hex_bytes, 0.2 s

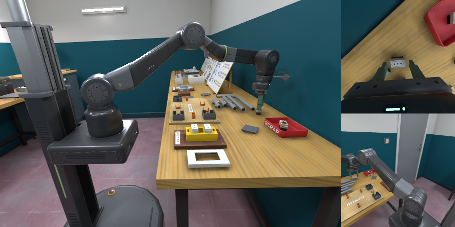R 436 282 812, 0 100 0, -54 0 -84, 60. Base. Camera 1128, -2 35 94, 100 4 0

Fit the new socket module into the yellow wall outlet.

8037F6882800800800750800800800
